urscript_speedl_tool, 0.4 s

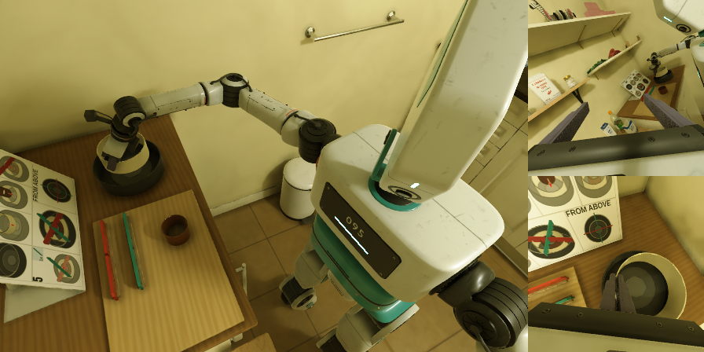R -452 725 628, -49 87 5, 10 0 99, 5. L 260 400 -60, -94 7 33, 33 42 85, 128. Base. Camera 845, 2 77 64, 100 -3 0

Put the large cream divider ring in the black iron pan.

speedl(in_tool([0.001, 0.010, 0.020, 0.00, 0.00, 0.00]), a=5) # right
rq_move(242) # right
speedl(in_tool([0.000, 0.000, 0.000, 0.00, 0.00, 0.00]), a=5) # left
rq_move(0) # left
set_base([0.000, 0.000, 0.000])
